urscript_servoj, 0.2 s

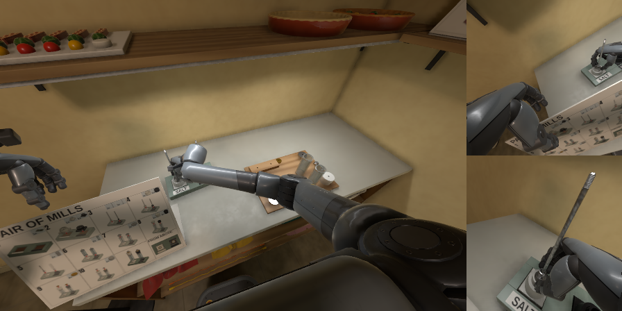R joints 45 17 -59 80 31 -49 54, 608 113 86, -11 32 -94, 95 33 0, 23, tips 16 27 123, 25 67 125, 6 66 124, -13 40 66. L joints 57 115 -55 114 -79 72 -146, 433 356 337, -34 -9 -94, -90 -26 35, 59, tips 17 -9 124, 27 -85 125, 6 -85 125, -16 -85 121. Torso joints 773. Base. Head -16 47. Camera 127 -22 678, 66 -19 -73, -28 -96 0
servoj([0.7801, 0.3026, -1.0312, 1.3915, 0.5465, -0.8608, 0.9497]) # right
rq_move(194) # right
set_thumb([0.016, 0.027, 0.123]) # right
set_index([0.025, 0.067, 0.125]) # right
set_middle([0.006, 0.066, 0.124]) # right
set_ring([-0.013, 0.040, 0.066]) # right
servoj([0.9895, 2.0077, -0.9525, 1.9853, -1.3706, 1.2528, -2.5403]) # left
rq_move(97) # left
set_thumb([0.017, -0.009, 0.124]) # left
set_index([0.027, -0.085, 0.125]) # left
set_middle([0.006, -0.085, 0.125]) # left
set_ring([-0.016, -0.085, 0.121]) # left
set_torso([0.773])
set_base([0.000, 0.000, 0.0000])
set_head([-0.2797, 0.8202])

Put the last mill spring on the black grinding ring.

servoj([0.7885, 0.3095, -1.0338, 1.4039, 0.5387, -0.8876, 0.9517]) # right
rq_move(195) # right
rq_move(96) # left
set_base([0.000, 0.000, -0.0002])
